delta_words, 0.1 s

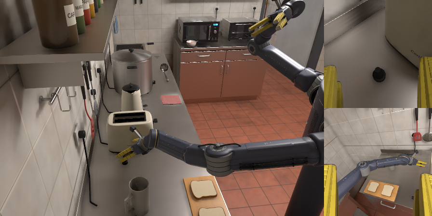R 444 255 1141, -75 32 -58, -45 40 80, 110. L -189 857 1039, -67 63 39, 50 0 87, 110. Camera 945, 0 50 87, 100 0 0

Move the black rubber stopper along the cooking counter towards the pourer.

R right 0 open 1 L left 2 down 5 away 1 tipaway 0 close 40
